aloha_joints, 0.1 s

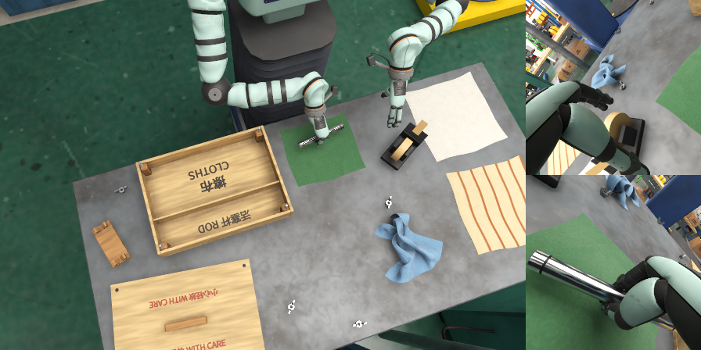R joints 42 20 -64 102 42 -106 113, 421 -6 875, 0 2 -100, 100 -4 0, 0, tips 12 36 101, 19 43 106, 3 36 101. L joints 43 54 -39 124 73 -102 85, 453 174 1032, 0 0 -100, -98 17 0, 81, tips 13 10 103, 18 -89 104, 3 -90 105. Torso joints 336. Base. Camera 859 -358 2091, -29 10 -95, 31 95 1
[0.755, 0.936, -0.687, 2.167, 1.268, -1.775, 1.486, 1.00, 0.013, 0.010, 0.103, 0.018, -0.089, 0.104, 0.003, -0.090, 0.105, 0.737, 0.357, -1.124, 1.774, 0.733, -1.858, 1.965, 0.00, 0.012, 0.036, 0.101, 0.019, 0.043, 0.106, 0.003, 0.036, 0.101, 0.336, 0.000, 0.000, 0.000]

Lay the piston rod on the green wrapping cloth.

[0.754, 0.936, -0.687, 2.168, 1.268, -1.775, 1.487, 1.00, 0.013, 0.010, 0.103, 0.018, -0.089, 0.104, 0.003, -0.090, 0.105, 0.723, 0.361, -1.133, 1.770, 0.703, -1.825, 1.972, 0.00, 0.015, 0.059, 0.088, 0.015, 0.022, 0.095, 0.005, 0.031, 0.098, 0.337, 0.000, 0.000, 0.000]
